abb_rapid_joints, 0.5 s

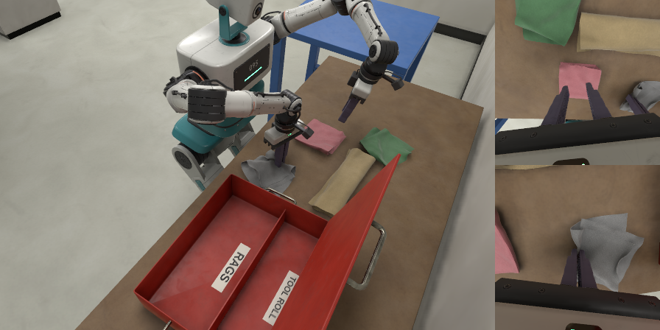R joints 127 28 -124 122 113 -64 94, 349 -117 21, -1 -2 -100, -27 -96 2, 4. L joints 125 16 -119 74 136 -93 -121, 462 98 148, -21 0 -98, 19 -98 -4, 39. Torso joints 286. Base. Camera 704 -803 904, -38 53 -76, 81 59 1
T_ROB_R: MoveAbsJ [127.5,27.8,-124.3,122.2,113.1,-63.5,94.3], vmax, fine, tool0;
T_ROB_R: g_MoveTo 3.8;
T_ROB_L: MoveAbsJ [125.3,15.7,-119.1,74.2,136.5,-92.7,-121.2], vmax, fine, tool0;
T_ROB_L: g_MoveTo 38.7;
Set_torso [286.3];
Set_base [0.0,0.0,0.0];

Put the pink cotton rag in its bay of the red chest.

T_ROB_R: MoveAbsJ [127.4,27.9,-124.3,122.3,113.0,-63.4,94.4], vmax, fine, tool0;
T_ROB_R: g_MoveTo 15.8;
Set_base [-0.1,0.0,0.0];
